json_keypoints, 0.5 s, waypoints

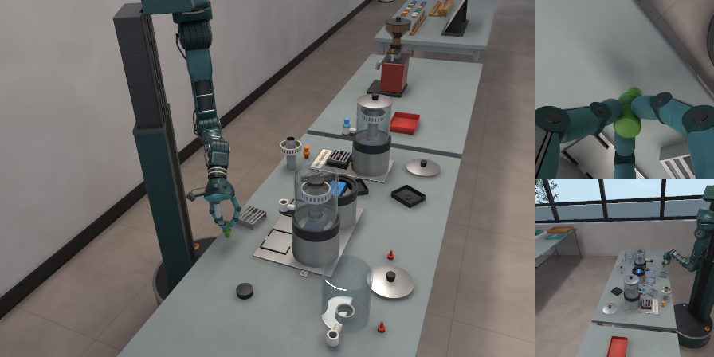R 130 -420 80, 8 -28 -96, 24 94 -25, 13, tips 0 -11 151, 14 8 152, -16 9 151. Base. Camera 214 -1625 1008, 4 84 -54, 100 -8 -5
{"arm": {"points": [120.6, -386.8, 195.2, 126.3, -435.9, 84.6, 134.4, -404.8, 76.2], "thumb": [0.0, -10.8, 151.0], "index": [13.6, 7.9, 151.5], "middle": [-15.7, 9.1, 151.1]}, "base": [0.0, 0.0, 0.000]}

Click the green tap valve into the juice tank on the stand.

{"arm": {"points": [190.3, -410.4, 296.7, 198.6, -446.8, 182.2, 201.5, -427.4, 178.0], "thumb": [0.0, 7.7, 139.2], "index": [-12.4, -7.2, 133.0], "middle": [9.9, -5.5, 133.6]}, "base": [0.1, 0.0, 0.000]}
